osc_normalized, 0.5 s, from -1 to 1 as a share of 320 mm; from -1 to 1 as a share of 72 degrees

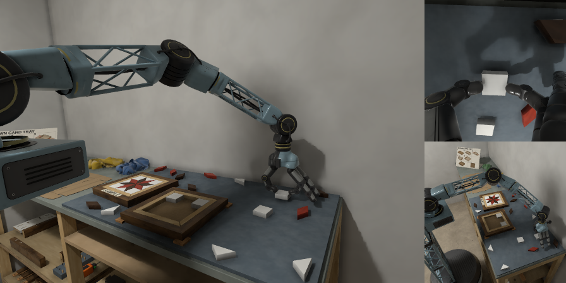R 768 -463 39, -1 -2 -100, -23 -97 2, 42, tips 0 -36 159, 30 118 162, 0 30 160, -30 118 162. Base. Camera -181 -535 420, 92 36 -17, 36 -93 -4

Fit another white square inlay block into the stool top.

[-0.142, 0.148, 0.138, 0.000, 0.000, 0.000, 0.63, 0.000, 0.008, -0.005, 0.000, -0.030, 0.017, 0.000, -0.017, -0.004, 0.000, -0.016, 0.011, 0.000, 0.000, 0.000]
